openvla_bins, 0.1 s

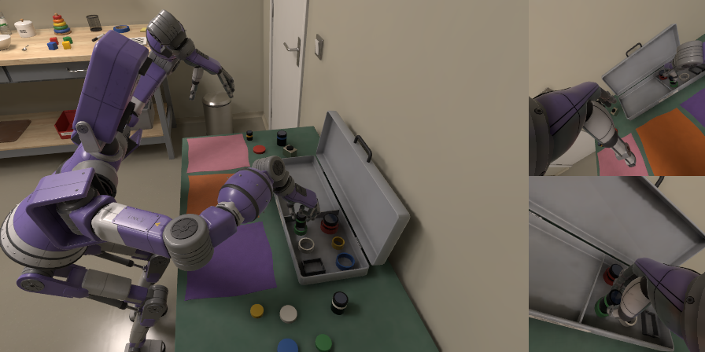R 116 123 1005, 0 77 64, 100 0 0, 25, tips 15 26 124, 24 66 126, 5 65 125, -10 43 56. L -162 -249 998, 0 77 64, -98 11 -13, 96, tips 15 12 123, 21 -106 124, 4 -106 125, -13 -107 122. Base. Camera 1613, 0 -77 -64

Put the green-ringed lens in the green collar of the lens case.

128 128 128 128 128 128 27 128 128 128 128 128 128 128 128 128 128 128 128 128 128 128 128 128 128 255 128 128 128 128 128 128 128 128 128 128 128 128 128 128 128
